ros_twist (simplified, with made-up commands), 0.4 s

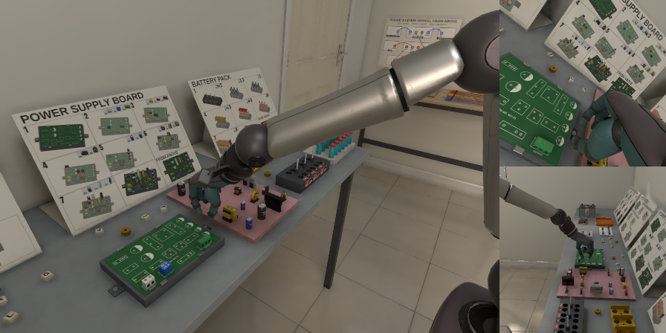R 623 152 847, 8 1 -100, 100 5 8, 9, tips 15 30 124, 15 64 125, 7 45 71, -10 40 63, -21 39 58. Base. Camera 181 515 1251, 58 -68 -45, -76 -66 2

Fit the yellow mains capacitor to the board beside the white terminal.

twist: {linear: {x: 0.170, y: -0.158, z: 0.000}, angular: {x: -0.02, y: 0.05, z: 0.03}}
gripper: {position: 0.011}
thumb: {thumb_x: 0.000, thumb_y: 0.000, thumb_z: 0.000}
index: {index_x: 0.000, index_y: 0.000, index_z: 0.000}
middle: {middle_x: -0.002, middle_y: -0.001, middle_z: 0.004}
ring: {ring_x: 0.000, ring_y: 0.001, ring_z: 0.005}
little: {little_x: -0.001, little_y: 0.000, little_z: 0.002}
cmd_vel: {linear: {x: 0.000, y: 0.000}, angular: {z: 0.000}}
